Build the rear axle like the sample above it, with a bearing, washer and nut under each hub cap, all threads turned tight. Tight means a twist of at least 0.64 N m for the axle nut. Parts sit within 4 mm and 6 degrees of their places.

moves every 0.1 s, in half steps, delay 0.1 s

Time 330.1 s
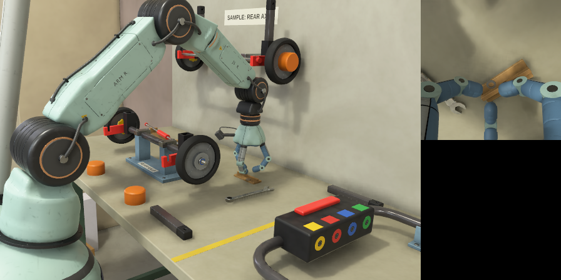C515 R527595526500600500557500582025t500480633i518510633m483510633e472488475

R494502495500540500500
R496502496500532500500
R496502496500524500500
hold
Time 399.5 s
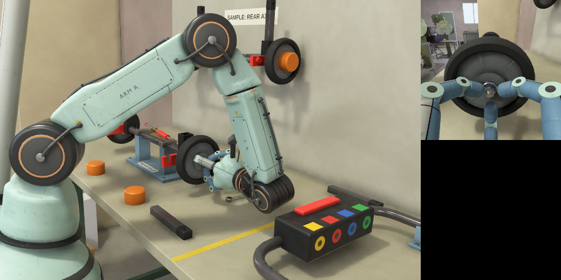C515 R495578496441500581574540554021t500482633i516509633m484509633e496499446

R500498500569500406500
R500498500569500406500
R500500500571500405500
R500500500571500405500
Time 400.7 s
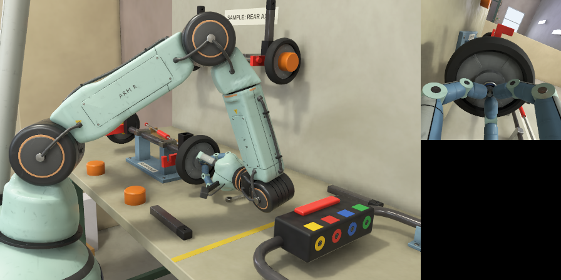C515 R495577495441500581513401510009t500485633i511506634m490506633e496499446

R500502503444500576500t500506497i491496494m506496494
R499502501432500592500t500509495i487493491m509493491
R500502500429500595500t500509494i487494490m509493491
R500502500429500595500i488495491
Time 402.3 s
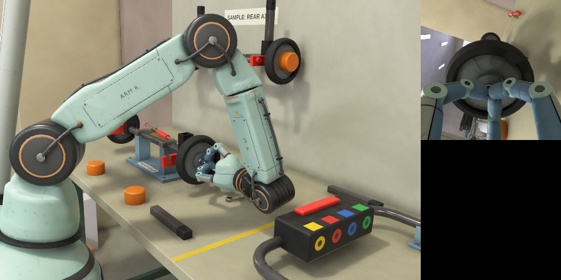C515 R496578496441499581475595482004t500487632i510500631m499507629e496500447

R493498496429500595500i487500492m501494498
R494496497429500595500t500508496i487500493m502492497
R496496496433500591500
R496496496456500560500
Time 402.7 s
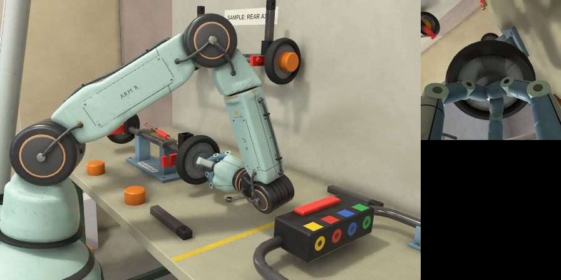C515 R495578496441500581422525443003t500489632i509496630m502508627e496499447

R496496496480500528500i489500494m501493497
R496496499t500504496i493502496m498495499
R496496499499500501500t500498499i501507500m490499502
Rt500493500i508510502m484503504
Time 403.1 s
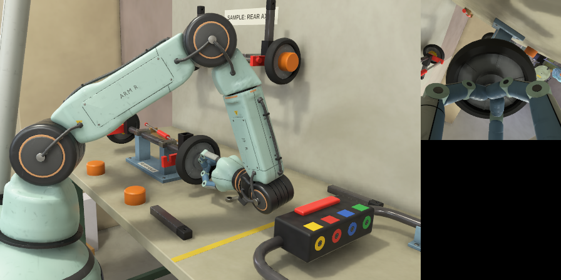C515 R495578496441500581419500441003t500489632i509497630m502508628e496499446

Ri509511503m483503505
Rt500495501i509509503m484502504
Ri505507502m492500502
Ri500503500m498499500
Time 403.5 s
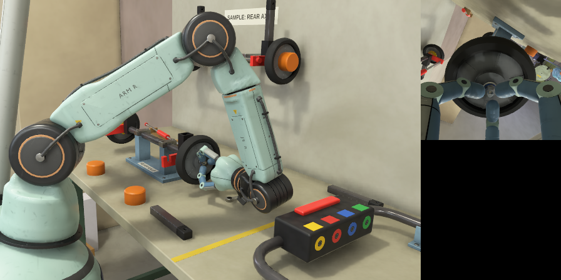C515 R495578495441500581419500441019t500482632i516507632m486510632e496499446

Ri498500500m501499500
hold
hold
R509500487496500496500
R520498475490500493500
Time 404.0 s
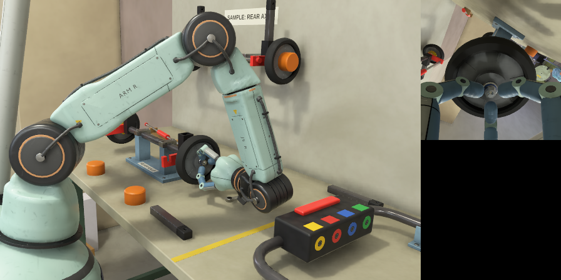C515 R495578495441500581419500441022t500481633i516509633m484509633e496499446

R517496475485500489500
R511498485484500488500
R505498494490500493500
R503500497497500497500
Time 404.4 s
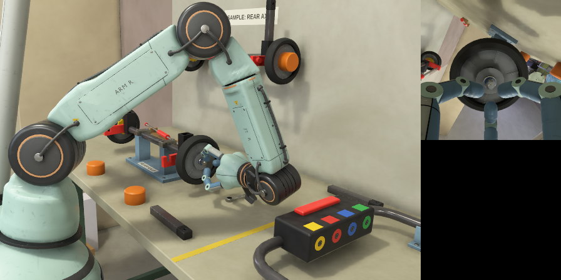C515 R498578491441512580419500441021t500481633i516509633m484509633e493494443

hold
hold
R504502501498498487500t500494500i505503500m495503500
R511504502496496475500t500493500i507504500m494504500
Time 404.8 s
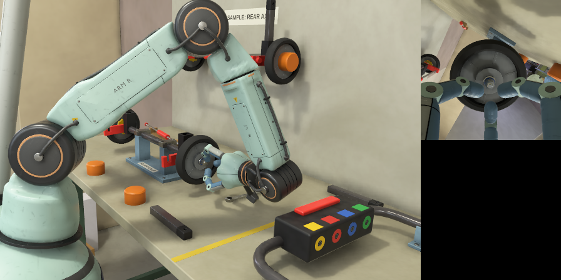C515 R498578491442513580419500441021t500481633i516509633m484509633e492494443

R519504503495494463500
R524506503495490455500
R524508506493488451500
R523510507492486452500
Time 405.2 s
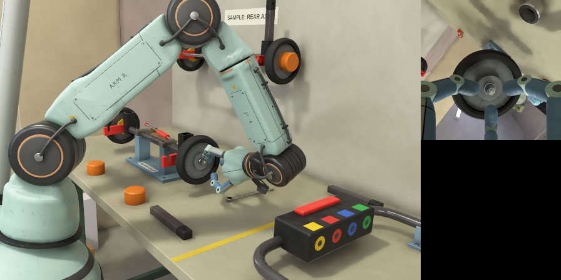C515 R502579491444531576425519437035t500475633i522513633m478513633e488489444

R524508509492482452500
R524508509492480452500
R523510510489480452500
R522510509489478455500
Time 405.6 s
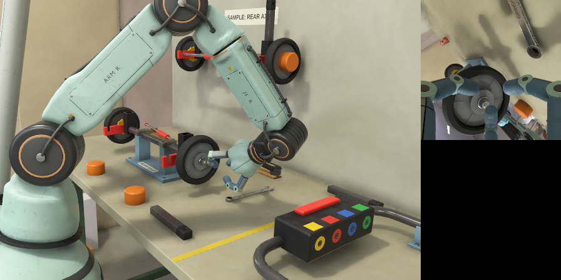C515 R508582493450555567445540427036t500474633i523513633m478513633e481483446

R523508510489474455500
R523510510487472458500
R523510510485472460500
R523510510487470461500
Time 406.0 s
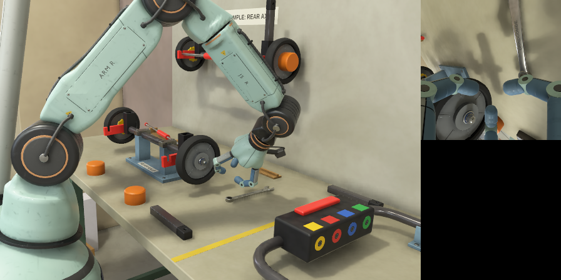C515 R513585494461575553475547415036t500474633i523513633m478513633e475479450

R523508510484468461500
R523510510481468464500
R522510512481466467500
R520510510480464468500
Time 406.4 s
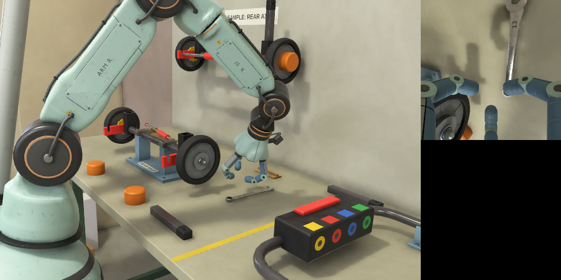C515 R518588496474590535509538408036t500474633i523513633m478513633e471476453

R520510510479464470500
R522512512477464471500
R522512512476464473500
R520512510478466477500
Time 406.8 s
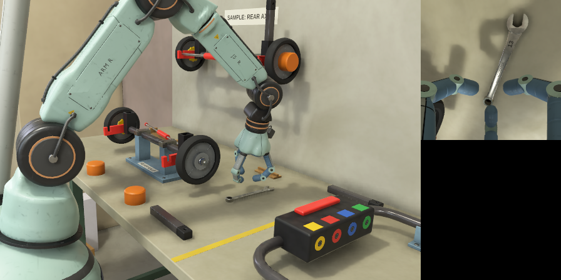C515 R524590498489598515542518411036t500474633i523513633m478513633e468477458

R515518508484476485500
R509524505490486491500
R504518501
hold
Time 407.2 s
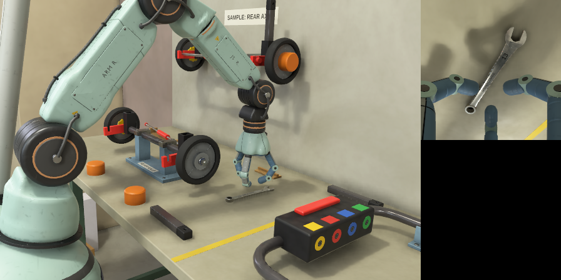C515 R527595499500600500560500420036t500474633i523513633m478513633e469479462

hold
R499500499
R499504499
R499520499
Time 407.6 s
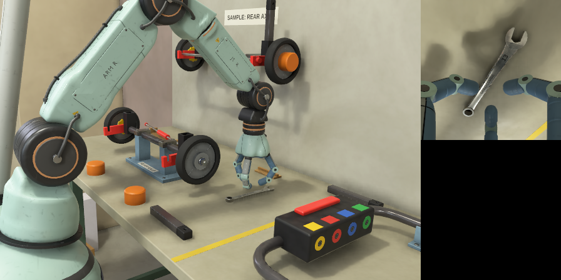C515 R527595499500600500560500420036t500474633i523513633m478513633e469479462

R499536499
R500538500
R500532500
R500518500
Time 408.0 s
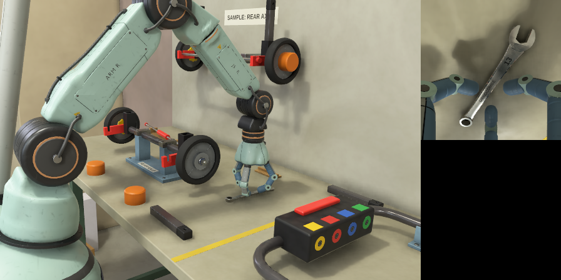C515 R527601499500600500559500420036t500474633i523513633m478513633e472481464

hold
Rt500506500i496497500m504497500
hold
Ri496498500
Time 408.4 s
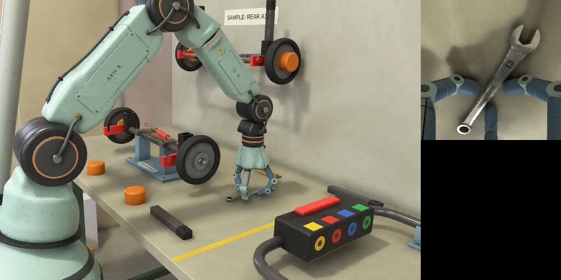C515 R527603499500600500560500420034t500475632i522513633m478513632e472482464

Rt500503500i496498500m504498500
Rt500502500i496498500m504498500
Rt500502500i496498500
Rt500503500i496498500m504498500
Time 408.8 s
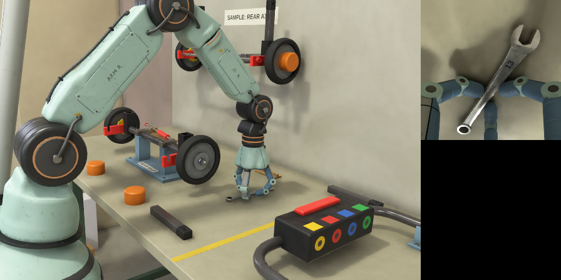C515 R527603499500600500560500420023t500481632i517510632m483510632e473482464

Rt500503501i496498501m504498501
Rt500498501
Ri496497500m504497500
Ri495497500m504497500
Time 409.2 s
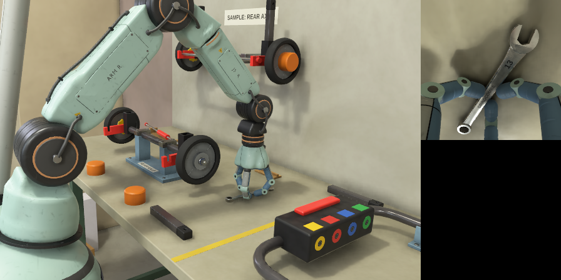C515 R527603499501600500559500420017t500483633i513509633m487508633e472482464

Rt500499500i495497500m504497500
Ri496497500m504497500
Ri496496500m504497500
Ri496496500m504497500
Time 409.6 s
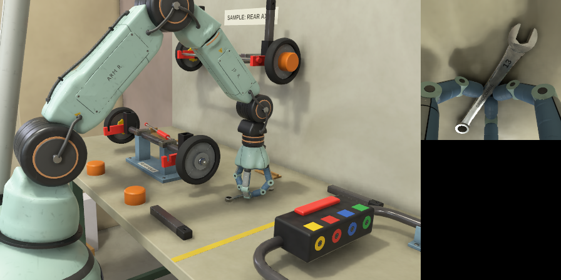C515 R527603499501600500559500420011t500480633i508506633m492505633e472482464

Ri496496500m504497500
R500504500499500501500t500504498i497498497m503498497
Rt500506498i496497496m504497496
hold
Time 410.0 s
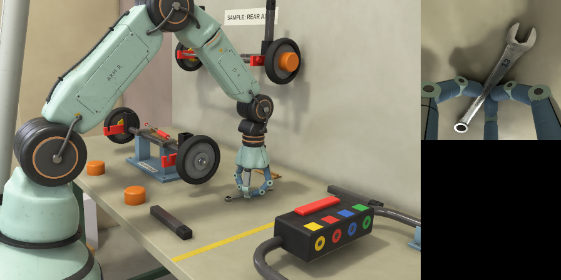C515 R527603499500600500559500420009t500480633i507505633m493504633e473482464

Rt500505498
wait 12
R500502500
R500500500
hold
R500500500
hold
hold
hold
hold
R500490500
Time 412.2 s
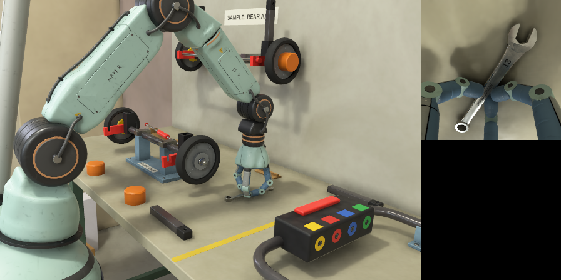C515 R527603499500600500559500420008t500481632i507505633m493504633e473482464

R499478499
R497474497
R493474496501500501500
R488476492512500508500
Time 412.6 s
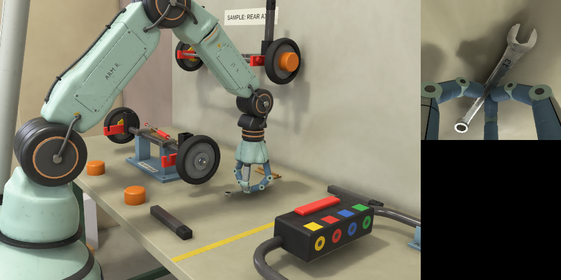C515 R527599498500600500560500420008t500481633i507505633m493504633e471481463

R480478487522498517500
R471478479532496524500
R463478475538496527500
R459478474540496528500
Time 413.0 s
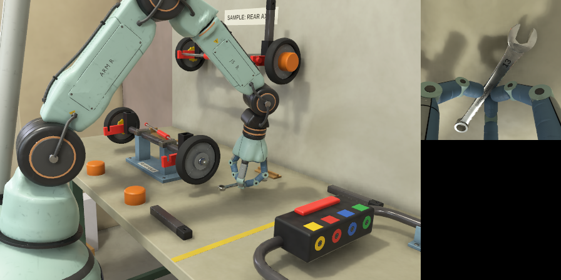C515 R521594496486597519559523423008t500481633i507505633m493504633e469477458

R458478475538496529500
R461480475540498528500
R461480475541498529500
R458480475540496528500i497497497
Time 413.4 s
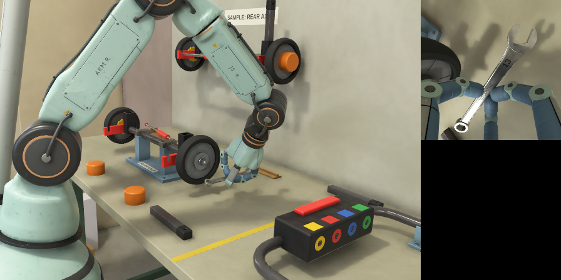C515 R512588491467583546553556436008t500481633i507505633m493504633e471476450

R459480476540496528500
R458480478540496528500
R458480475542498528500
R456482477542498528500
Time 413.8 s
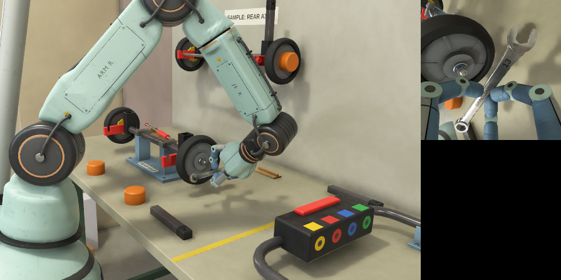C515 R502583486451557566540582459008t500481633i507505633m493504633e477479445

R458482478541498526500
R458482478541498526500
R458482478541498526500
R458480478541498526500
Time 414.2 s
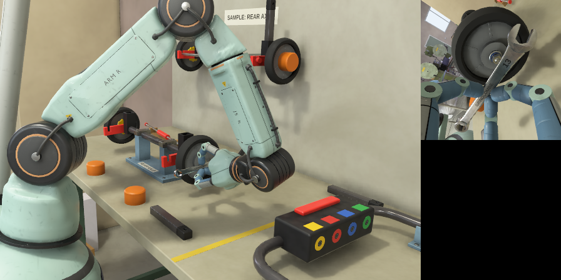C515 R492578482443523579522597488008t500481633i507505633m493504633e486486440

R460482482538498524500
R463488493529498518500
R471492506519498512500
R485496508507500507500
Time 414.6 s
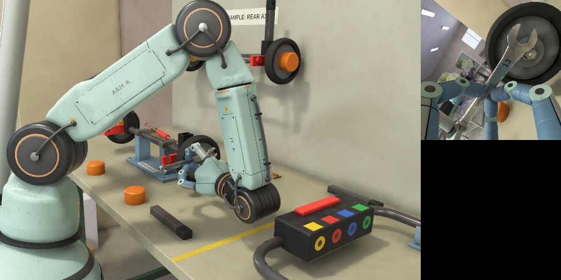C515 R484573479441494581507599513008t500481633i507505633m493504633e494495437

hold
R499500499
R499500499500498500500
R500500500
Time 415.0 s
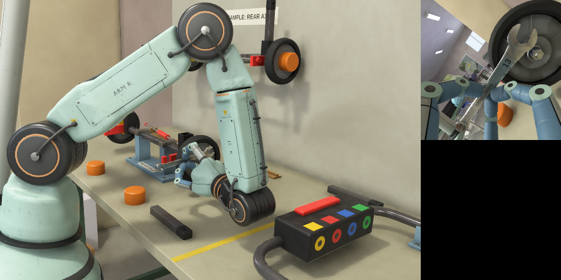C515 R483573480441491581505599514008t500481633i507505633m493504633e495496438

hold
R497502500
R486512498
R474526498500502500500
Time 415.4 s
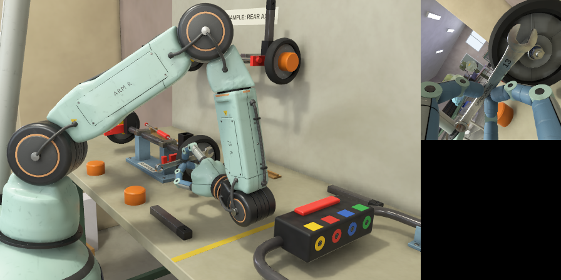C515 R482574480441491580505599515008t500481633i507505633m493504633e495496438

R467532500
R467532500499500501500
R478530504499500501500
R492526509
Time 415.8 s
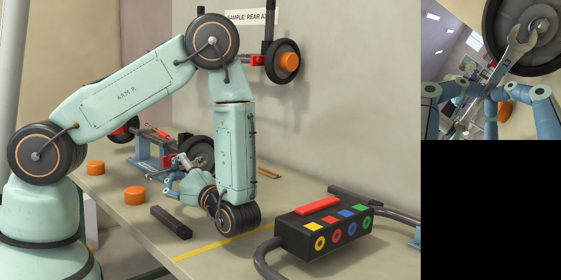C515 R476580480442491581504599514008t500481633i507505633m493504633e498500438

R502518513
R508506512
R509500508
R509496505
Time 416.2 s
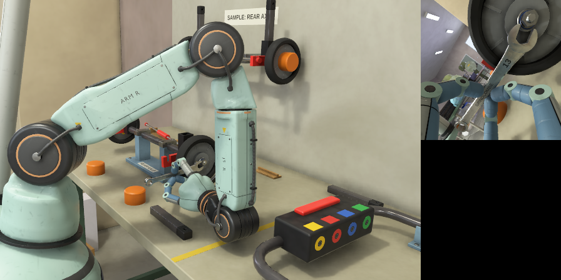C515 R476583482442491581504599514008t500481633i507505633m493504633e500504439

R506496503
R503498503
R503498503
R503498503
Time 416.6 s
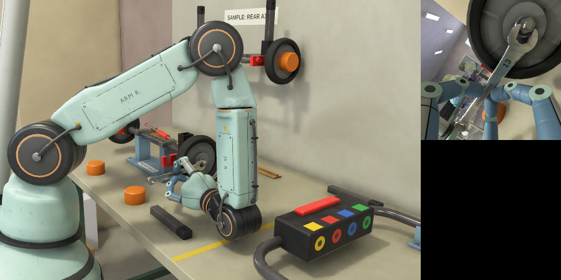C515 R477583483442491581504599514008t500481633i507505633m493504633e500503440

hold
hold
R506496505
R510494509
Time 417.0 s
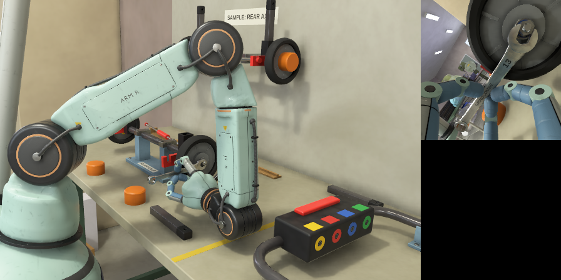C515 R478583483442491581504599514008t500481633i507505633m493504633e499503440

hold
hold
R500500500
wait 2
R499494499490500502500t500503499m503498498
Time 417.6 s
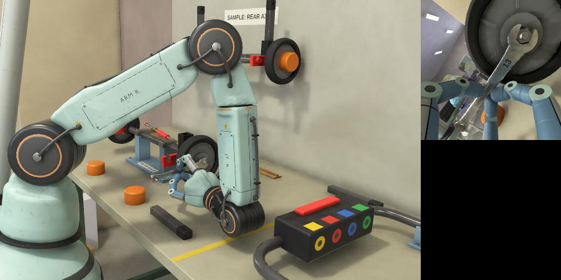C515 R479582484442491581504599514008t500481633i507505632m493504633e499503441

R499488499482500505500i498498498
R497486500485500508500m502498498
R497488500489500512500t500502499m502498498
R499492499
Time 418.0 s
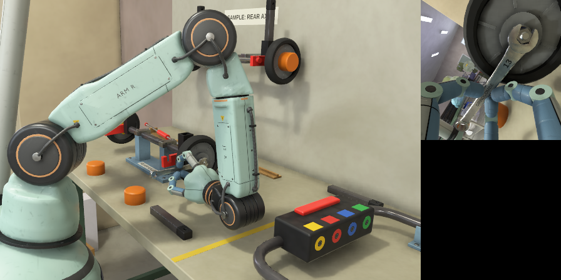C515 R479580484442496581501600505008t500482633i507506633m493505633e496498441

hold
Ri498497498
Rt500502499i497496498
R500498500499500501500
R500492500493500507500
